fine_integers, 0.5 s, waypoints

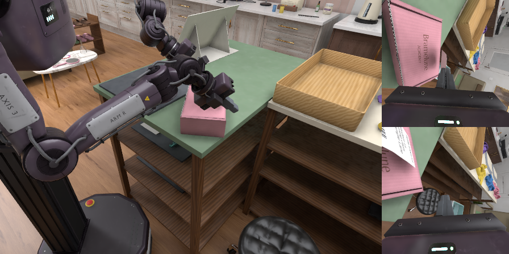R 589 -25 148, 72 15 -68, 69 -24 68, 0. L 503 124 186, 76 -13 -64, 63 -11 77, 0. Base. Camera 417 -625 544, 6 79 -61, 100 -6 1
58919,-2509,14843,19750,16585,9974,0,50330,12401,18554,18206,15281,7137,13,0,0,0

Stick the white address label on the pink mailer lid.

58934,-2513,14829,19754,16588,9960,0,50374,12479,16756,18316,15268,7132,30,7,18,7
